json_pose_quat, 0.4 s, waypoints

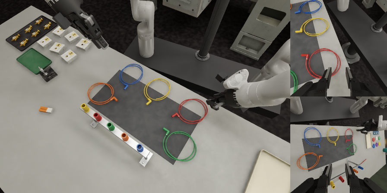R 445 -288 327, 0 51 -86, 27 83 49, 33. L 344 119 95, -22 -41 -89, -88 48 -1, 35. Camera 720 27 678, -41 -25 -88, -44 89 -5
{"right": {"position": [0.445, -0.288, 0.327], "rotation": [0.035, -0.129, -0.956, -0.260], "gripper": 0.033}, "left": {"position": [0.344, 0.119, 0.095], "rotation": [0.204, 0.494, -0.836, 0.126], "gripper": 0.035}}

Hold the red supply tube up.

{"right": {"position": [0.451, -0.286, 0.322], "rotation": [0.050, -0.161, -0.945, -0.279]}, "left": {"position": [0.341, 0.115, 0.070], "rotation": [0.220, 0.495, -0.829, 0.135]}}
